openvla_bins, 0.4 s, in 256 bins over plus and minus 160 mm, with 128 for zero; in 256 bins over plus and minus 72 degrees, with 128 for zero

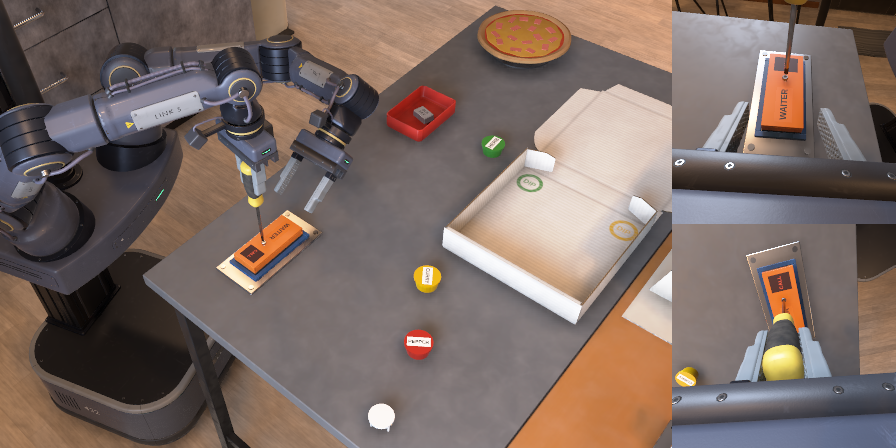R -145 -74 1280, 3 68 73, -65 -55 53, 29. L -77 -52 1407, -52 85 2, -75 -47 47, 69. Camera 1085, -4 -68 -74

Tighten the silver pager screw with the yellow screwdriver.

128 128 128 124 67 62 0 128 128 128 128 128 128 161
